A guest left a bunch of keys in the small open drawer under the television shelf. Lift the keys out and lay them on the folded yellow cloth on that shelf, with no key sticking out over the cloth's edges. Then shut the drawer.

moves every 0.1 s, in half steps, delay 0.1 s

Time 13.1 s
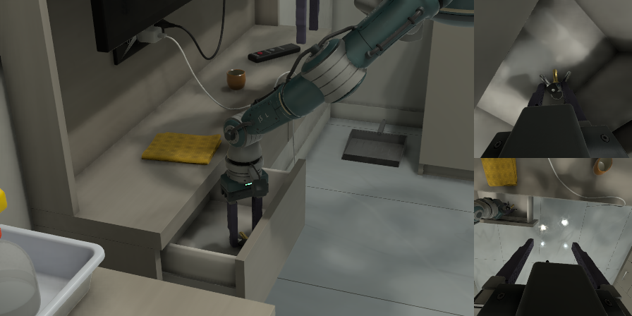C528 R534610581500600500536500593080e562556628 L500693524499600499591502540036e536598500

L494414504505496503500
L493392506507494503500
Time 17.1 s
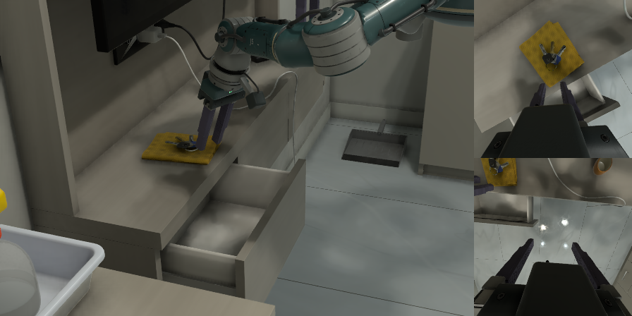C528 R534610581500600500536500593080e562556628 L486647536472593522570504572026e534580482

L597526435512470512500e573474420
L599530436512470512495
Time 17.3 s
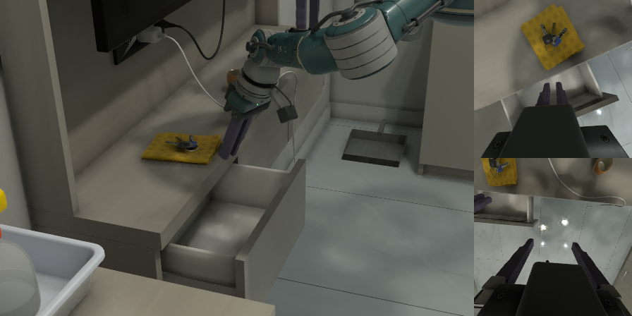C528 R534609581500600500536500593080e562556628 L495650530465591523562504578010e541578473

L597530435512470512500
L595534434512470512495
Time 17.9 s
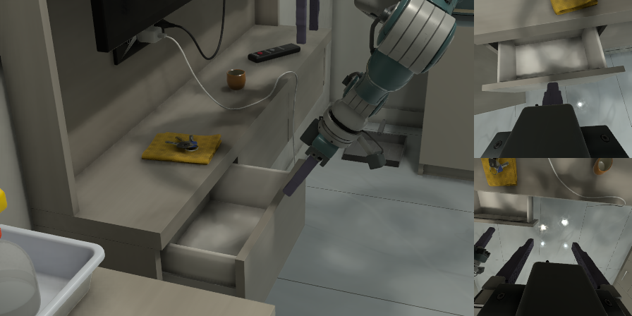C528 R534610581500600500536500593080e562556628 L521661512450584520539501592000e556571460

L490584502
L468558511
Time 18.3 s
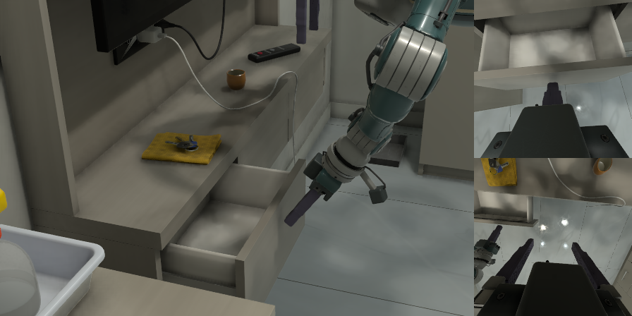C528 R534609581500600500536500593080e562556628 L519675513448583521536500593000e556583464

L433500524502498505500e477514520
L419498530503500508500e472518527
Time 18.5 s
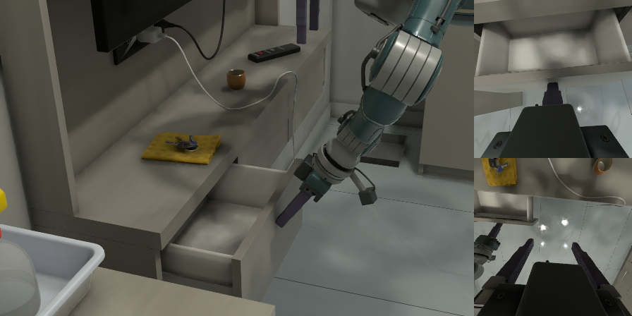C528 R534610581500600500536500593080e562556628 L515676514447583520536500593000e555585465

L411498533503500512500
L417498531504500511500
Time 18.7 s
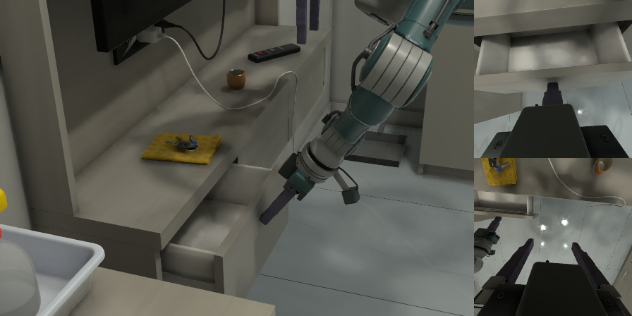C528 R534610581500600500536500593080e562556628 L507676517445581521536500593000e552586468

L422498530505500509500
L433496526504500506500
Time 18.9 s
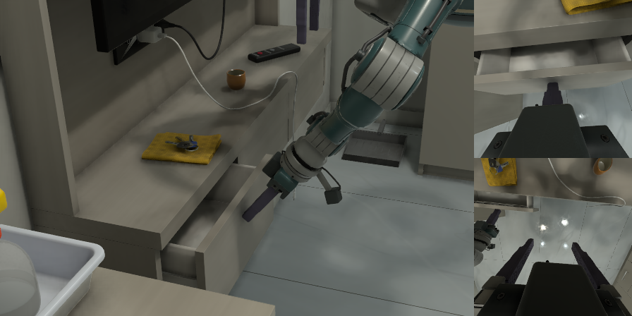C528 R534610581500600500536500593080e562556628 L499676520442579522536500593000e550589470

L441496523502500505500
L449498520
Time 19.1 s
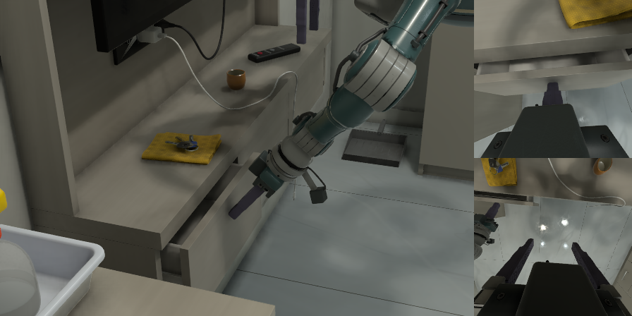C528 R534610581500600500536500593080e562556628 L493676522441578523536500593000e548590473

L457498517
L465498512
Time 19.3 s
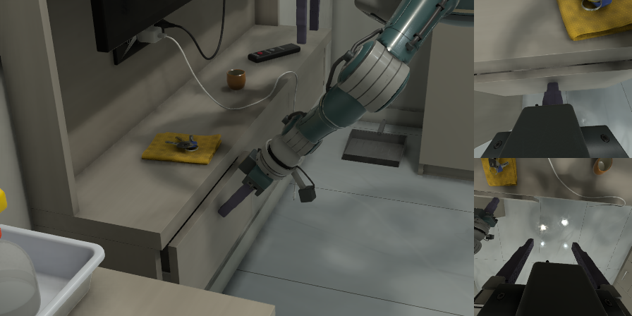C528 R534610581500600500536500593080e562556628 L489676524440577523536500593000e546591475

L476498509
L481498507
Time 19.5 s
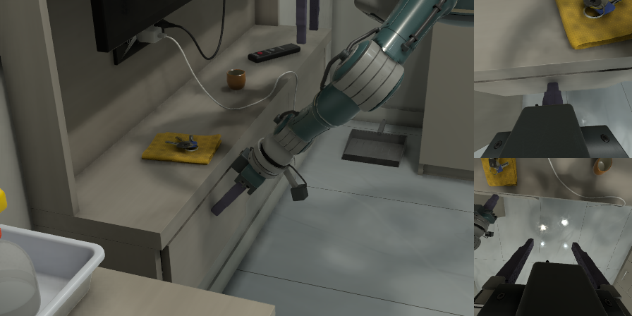C528 R534610581500600500536500593080e562556628 L486676525441577523536500593000e545592477

hold
hold
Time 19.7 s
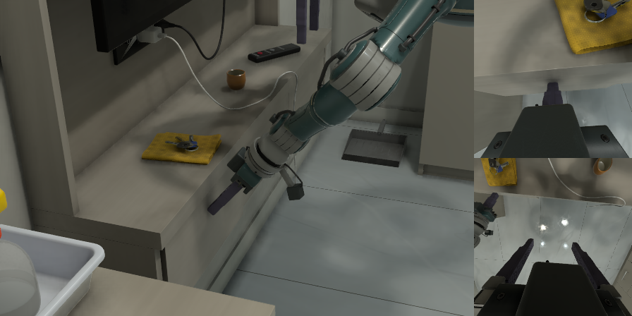C528 R534610581500600500536500593080e562556628 L485675526440577523536500593000e544592478

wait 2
L496500500
L492500503
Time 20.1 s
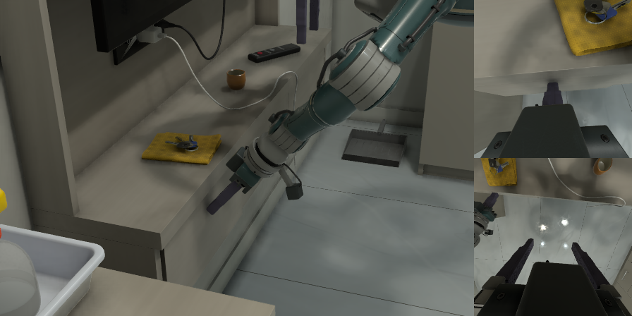C528 R534610581500600500536500593080e562556628 L484675526440577523536500593000e544592478

L489500504
L489500504
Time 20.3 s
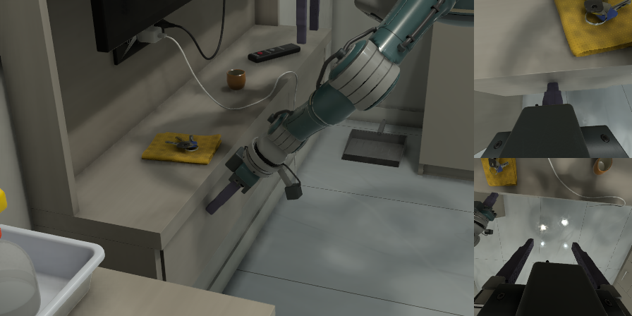C528 R534610581500600500536500593080e562556628 L484675526440577523536500593000e544592479

L489500504
L489500504
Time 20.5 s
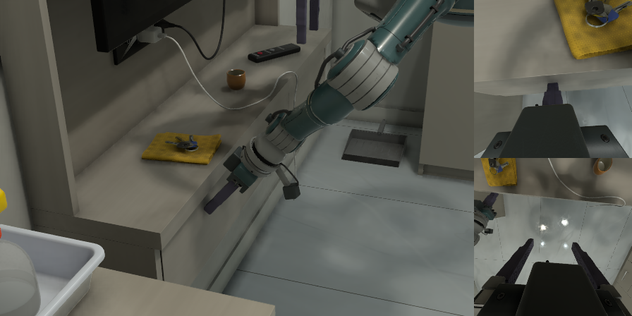C528 R534610581500600500536500593080e562556628 L483675526440577523536500593000e543592479

L489500504
L497500501
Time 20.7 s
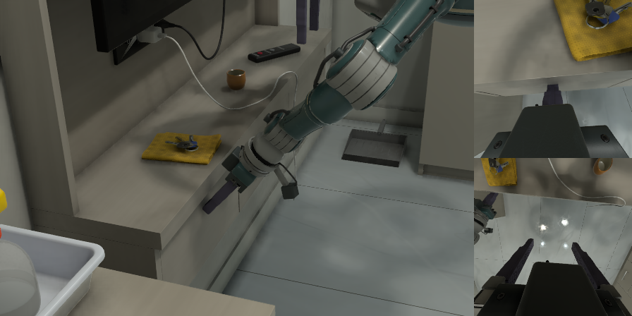C528 R534610581500600500536500593080e562556628 L483675527441577523536500593000e543592480

hold
hold
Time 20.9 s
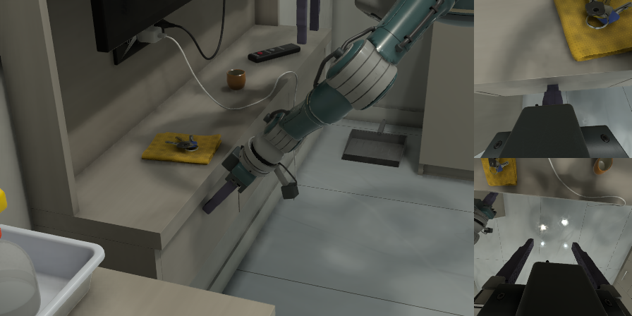C528 R534610581500600500536500593080e562556628 L483675527440577523536500593000e543592480

hold
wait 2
L519496493500500500515
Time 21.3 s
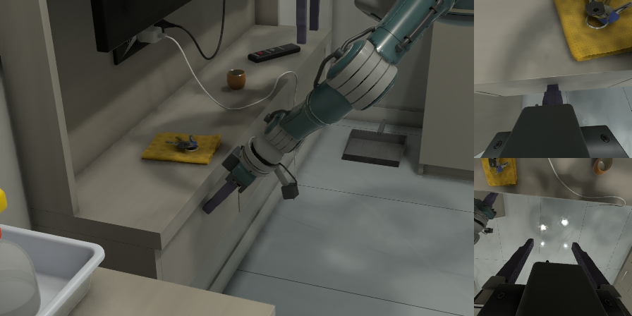C528 R534610581500600500536500593080e562556628 L483675527440577523536500593000e543592480

L538492485500500500540
L557484478500500500540
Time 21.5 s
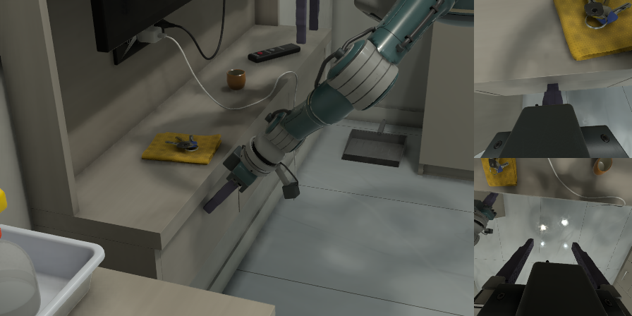C528 R534609581500600500536500593080e562556628 L484675526440577523536500593000e543592479

L558476476500500500540
L549472481500500500540
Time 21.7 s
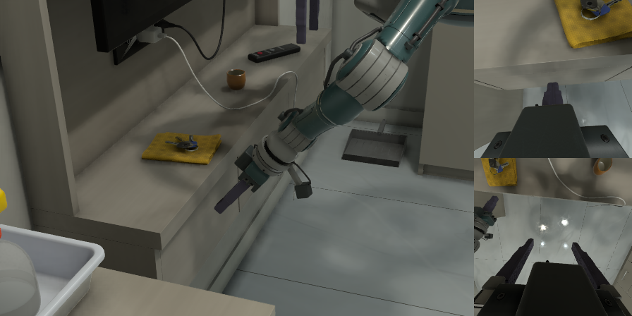C528 R534609581500600500536500593080e562556628 L490673524440577523536500593003e546591475

L541474484500500500540
L526484492500500500540
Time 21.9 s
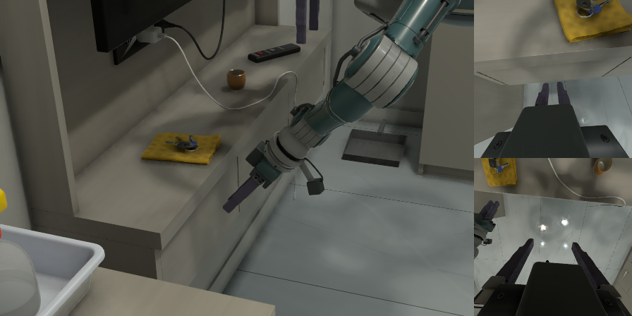C528 R534609581500600500536500593080e562556628 L494671522440577523536500593021e548588472

L511494496500500500540
L502500501500500500540
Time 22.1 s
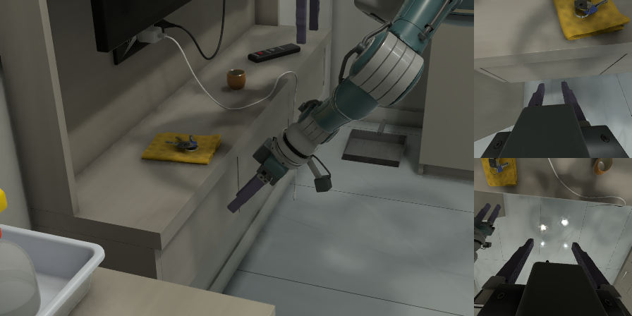C528 R534610581500600500536500593080e562556628 L496669521440577523536500593039e549586470

L500500500500500500536
L500500500
